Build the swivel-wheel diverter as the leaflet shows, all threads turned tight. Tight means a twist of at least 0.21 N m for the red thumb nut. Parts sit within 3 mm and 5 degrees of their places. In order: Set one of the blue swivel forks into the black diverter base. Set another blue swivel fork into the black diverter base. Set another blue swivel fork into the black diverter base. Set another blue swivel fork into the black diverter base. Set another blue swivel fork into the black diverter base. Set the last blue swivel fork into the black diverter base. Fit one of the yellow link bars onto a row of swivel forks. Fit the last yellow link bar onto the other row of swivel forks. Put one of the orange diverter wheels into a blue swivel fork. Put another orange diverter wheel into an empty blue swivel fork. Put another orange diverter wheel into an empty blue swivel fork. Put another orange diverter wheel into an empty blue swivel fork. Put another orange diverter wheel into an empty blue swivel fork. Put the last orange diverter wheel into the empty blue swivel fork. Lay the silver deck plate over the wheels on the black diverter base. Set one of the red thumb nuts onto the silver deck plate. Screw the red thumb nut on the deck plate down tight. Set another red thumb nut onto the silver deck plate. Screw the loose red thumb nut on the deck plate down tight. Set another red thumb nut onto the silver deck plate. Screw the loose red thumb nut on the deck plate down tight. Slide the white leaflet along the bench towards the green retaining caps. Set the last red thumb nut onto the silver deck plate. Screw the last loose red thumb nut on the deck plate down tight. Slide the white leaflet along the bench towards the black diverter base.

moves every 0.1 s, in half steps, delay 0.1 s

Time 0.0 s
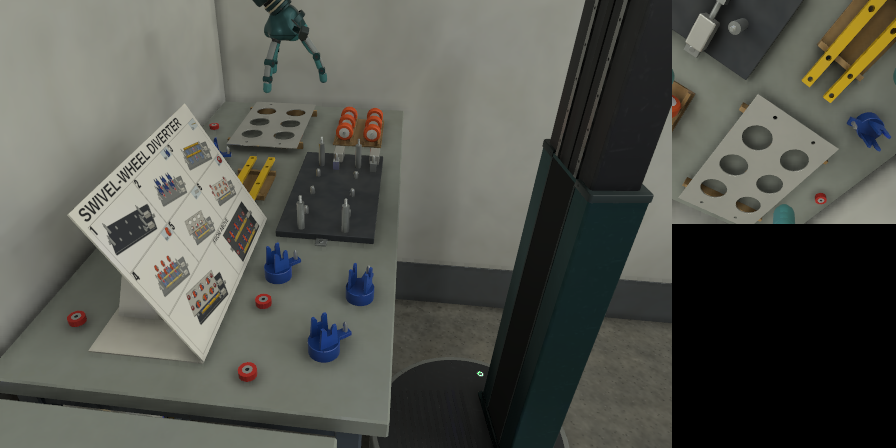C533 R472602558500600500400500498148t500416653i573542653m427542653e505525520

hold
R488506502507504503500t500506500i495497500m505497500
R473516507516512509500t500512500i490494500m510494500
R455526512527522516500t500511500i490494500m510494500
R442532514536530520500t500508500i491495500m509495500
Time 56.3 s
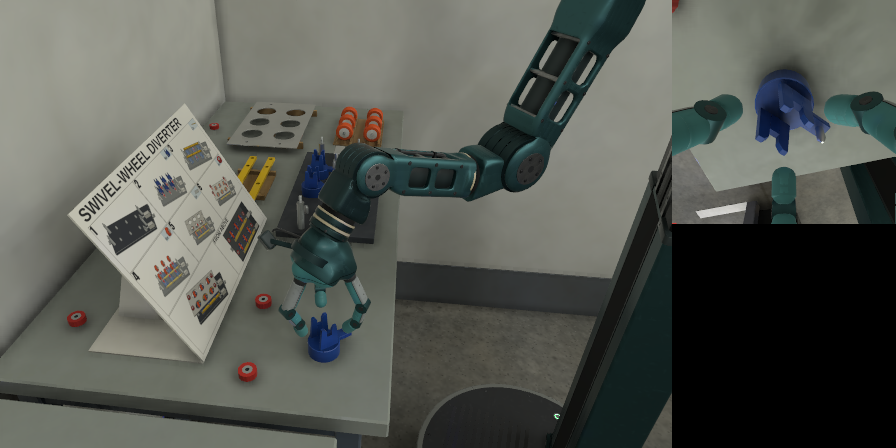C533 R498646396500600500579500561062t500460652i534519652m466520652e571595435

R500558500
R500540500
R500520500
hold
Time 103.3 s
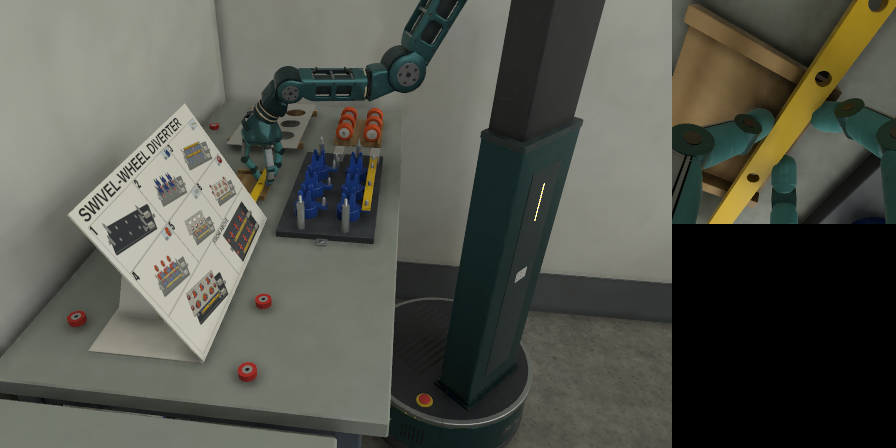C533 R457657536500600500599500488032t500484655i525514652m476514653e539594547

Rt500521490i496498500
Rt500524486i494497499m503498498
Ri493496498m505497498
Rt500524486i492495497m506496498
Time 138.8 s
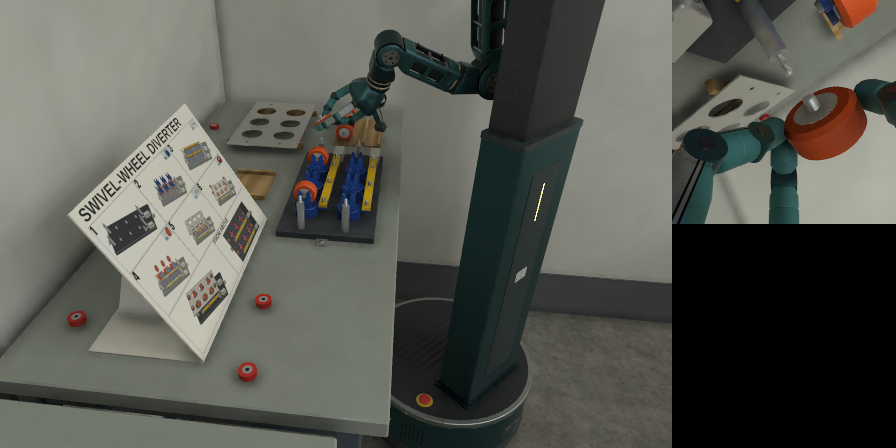C533 R496630558420559513440424475033t500494652i551529653m492505653e593601558

R502498451434500505500
R502498451435500497500
R500496451439500486500
R501498449439500478500
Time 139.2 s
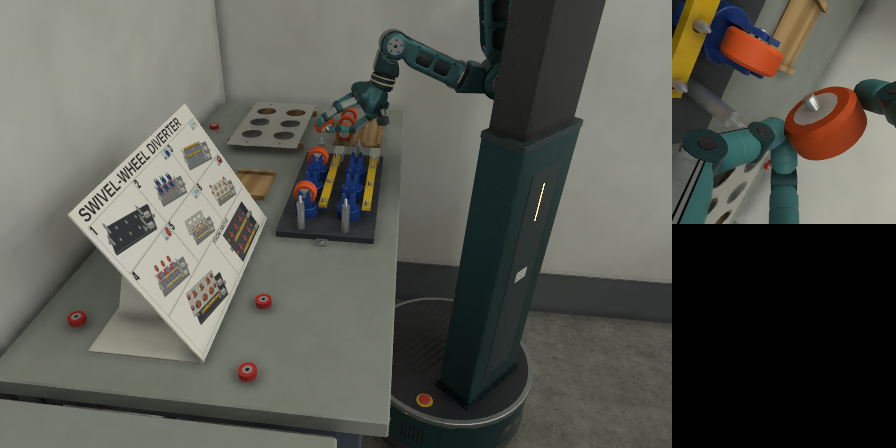C533 R497629547419557487442420514033t500494652i551529653m492505653e597600554

R505496444441502474500
R510498439441506474500
R514498437444510471500
R515498435449512464500
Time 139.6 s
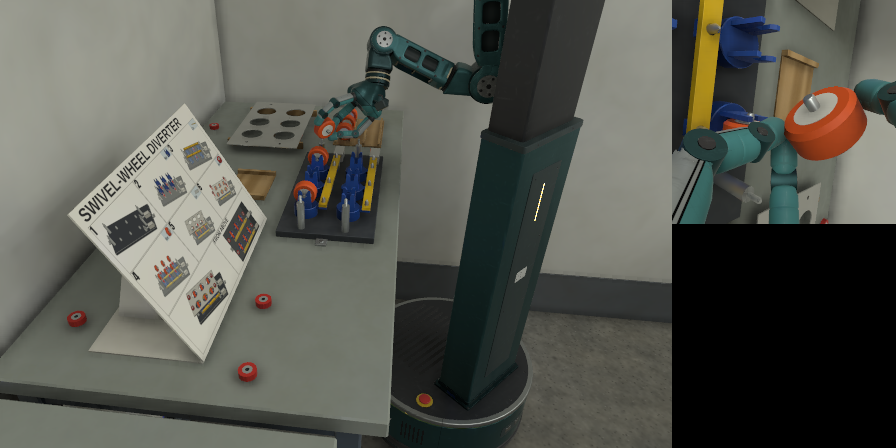C533 R499629535429561465430445546033t500494652i551529653m492505653e591602552

R516496430458512454500
R518496430469514447500
R521496432480518443500
R523496433492520441500
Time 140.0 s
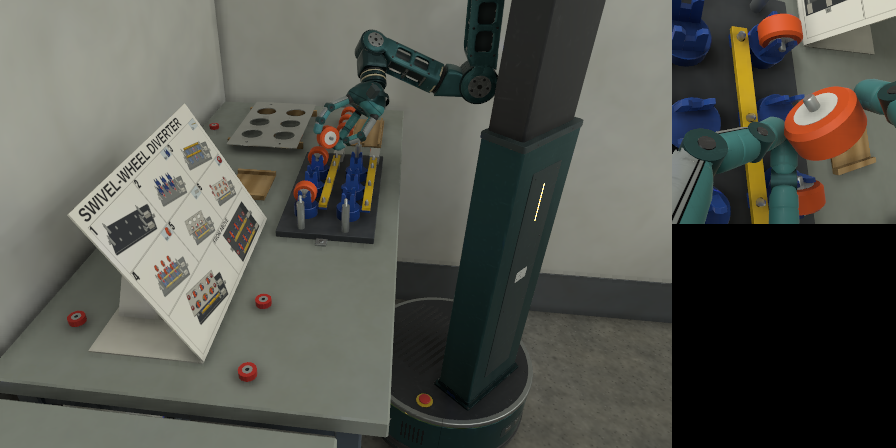C533 R503629520447571454425485564033t500494652i551529653m492505653e585602554

R527496431502524441500
R528496426511528443500
R533496421517532446500
R535498421526532451500
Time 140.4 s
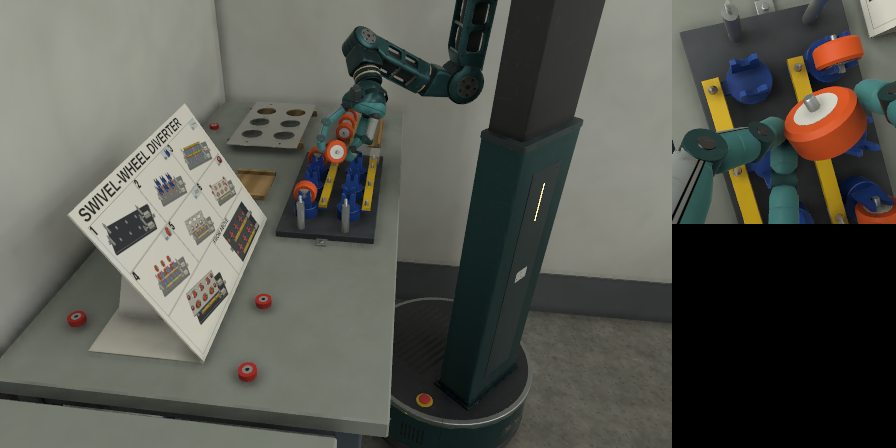C533 R509628505473589464438512578033t500494652i551529653m492505653e575603554

R531506430534530460500
R521514448539524467500
R511522470532516476500
R504524487524510484500
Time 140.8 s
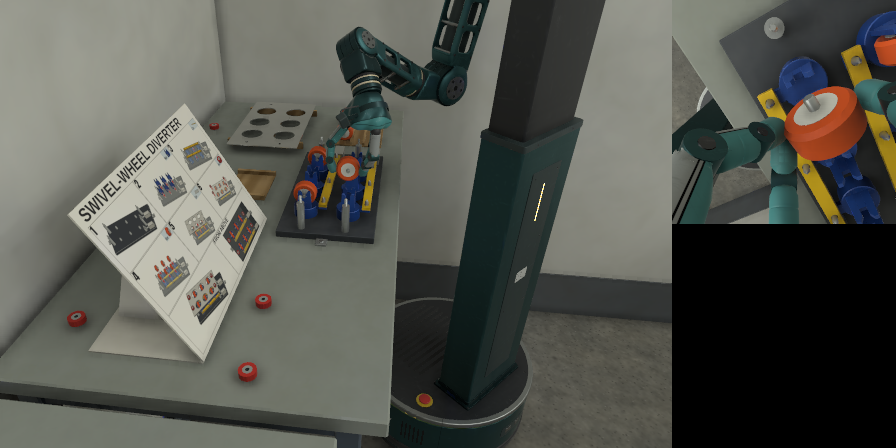C533 R515631492495600492457505590033t500494652i551529653m492505653e563601546

R502518498
R502506502504502499500
hold
hold
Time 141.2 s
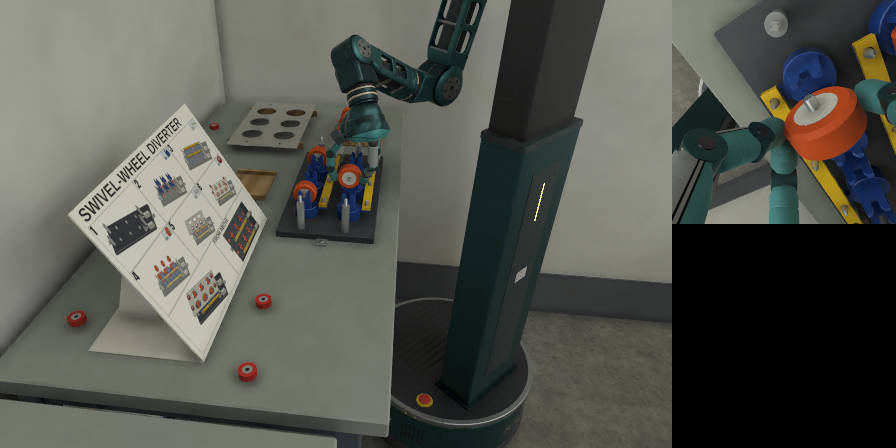C533 R516634492500600500461499592033t500494652i551529653m492505653e559600543

R498512498500504500500
R497524494500508500500
R497528496
R500526498500502500500
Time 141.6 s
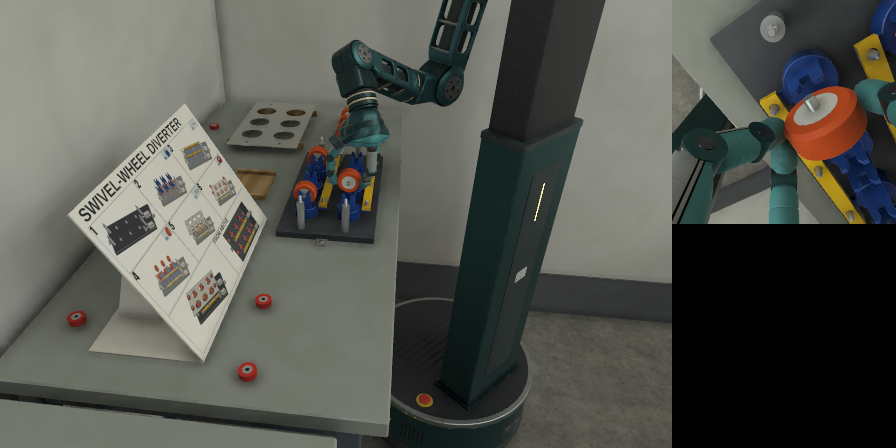C533 R515637491500600501464499593033t500494652i551529653m492505653e560600543

R500526500
R502528500
R500528500
R500526500
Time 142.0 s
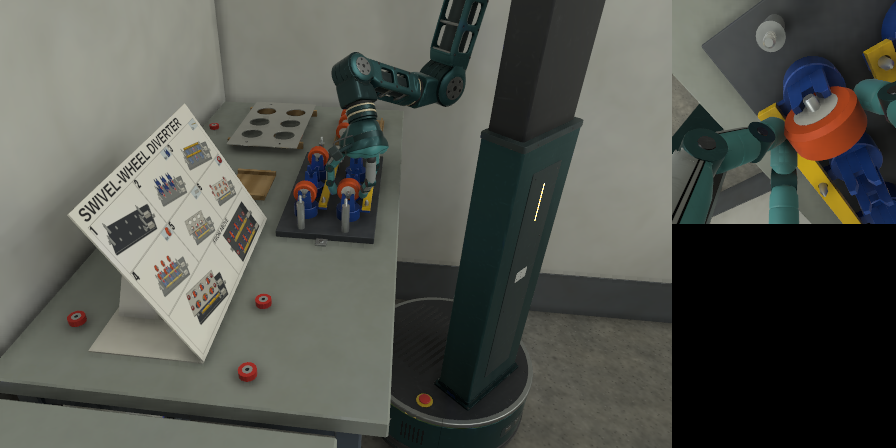C533 R515643491500600501464499593033t500494652i551529653m492505653e561601544

R500516500
hold
hold
Rt500495500i506503500m497501500
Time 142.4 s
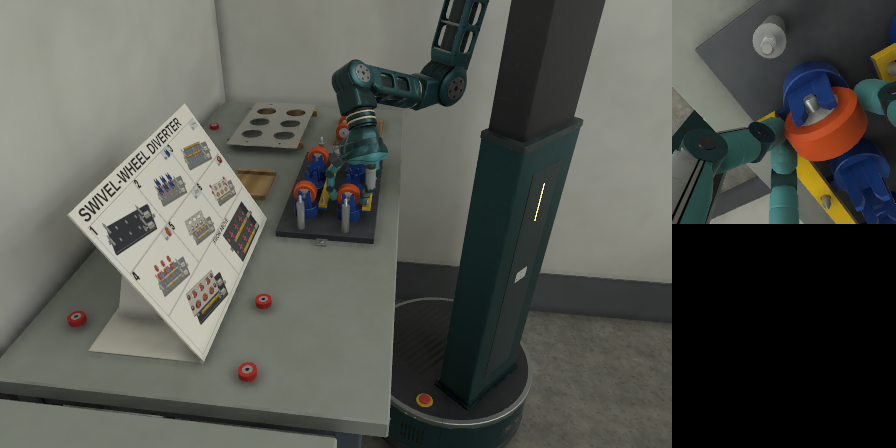C533 R515646491500600501464499593032t500494652i551529653m492505653e562601544

Rt500496500i508505499
Rt500496499i508505499
Rt500497500
Ri501501500
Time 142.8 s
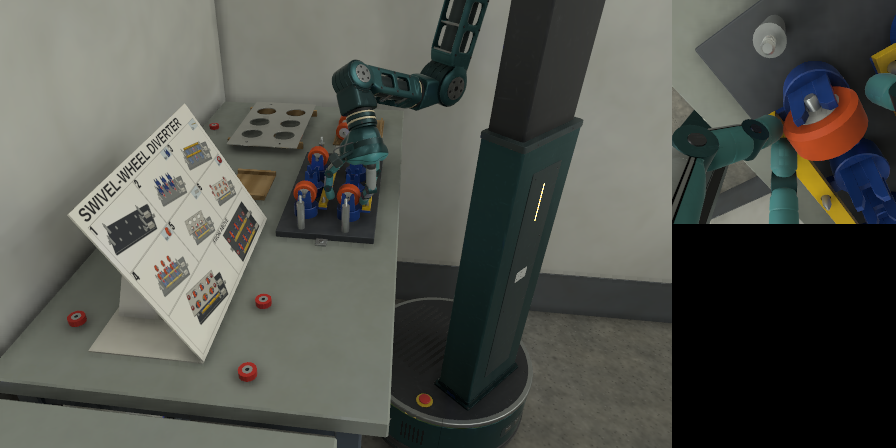C533 R515646491500600501464499593043t500490651i558534653m490506653e562601544

Rt500499501
Ri499499500
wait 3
R502498500
R504494499
R504478501
R501462504500502500500
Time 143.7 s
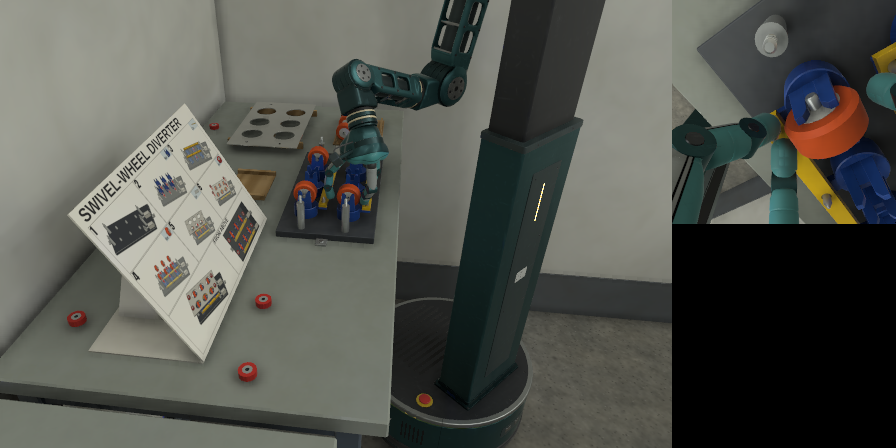C533 R516645491500600501464499593044t500488652i558534653m489506653e562601544

R491446520500506500500
R480440540500512500500
R467456567500518498500
R460482586502520498500
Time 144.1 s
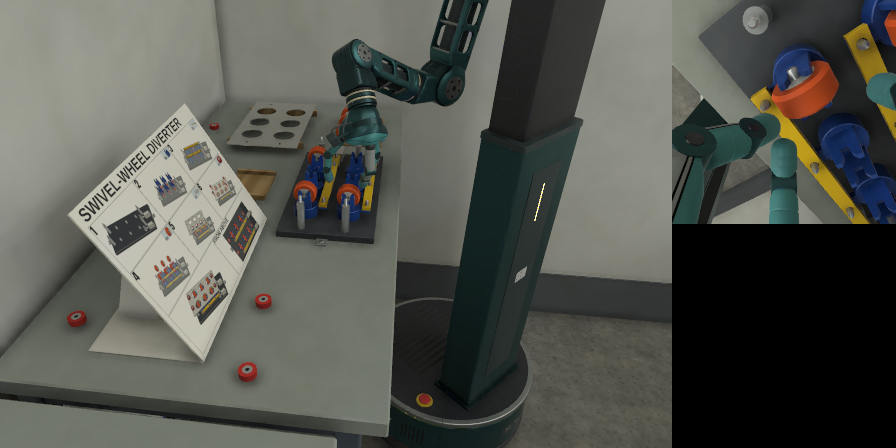C533 R514635495499600500468499595044t500488652i558534653m489506653e561601544

R456498597502522500500
R456502597500524500500
R460502598500526500500
R464502597502526502500
